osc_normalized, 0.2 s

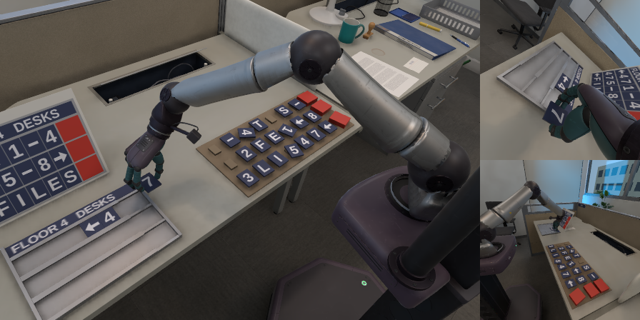R 466 505 62, 0 0 -100, -27 96 0, 40, tips 15 19 125, 24 73 125, 7 74 125, -10 42 56, -22 41 51. Base. Camera -141 657 794, 56 -41 -72, -49 -86 10

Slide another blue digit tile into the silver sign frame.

[-0.046, 0.157, -0.032, 0.000, -0.002, -0.035, 0.49, 0.000, 0.000, 0.000, 0.000, 0.000, 0.000, 0.000, 0.000, 0.000, 0.000, 0.000, 0.000, 0.000, 0.000, 0.000, 0.000, 0.000, 0.000]
